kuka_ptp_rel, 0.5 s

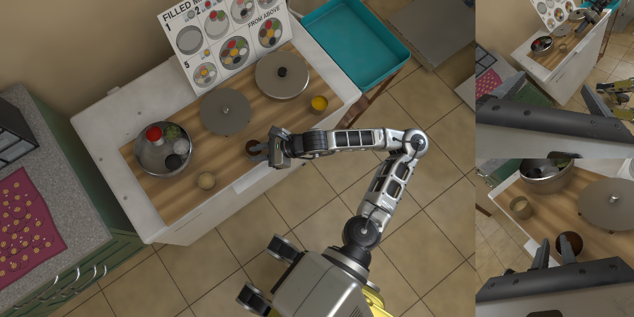R joints 76 93 -60 131 -88 53 11, 421 -279 922, 65 38 -66, 50 -87 0, 22. L joints 84 70 -22 107 -56 91 -35, 351 246 1137, 43 -74 -52, -88 -20 -43, 110. Torso joints 234. Base. Camera 299 -8 1888, 15 -23 -96, -84 -54 0

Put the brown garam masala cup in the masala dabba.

R: PTP_REL {A1 -1.11, A2 0.69, A3 -0.98, A4 0.56, A5 -1.03, A6 -1.84, A7 -0.08}
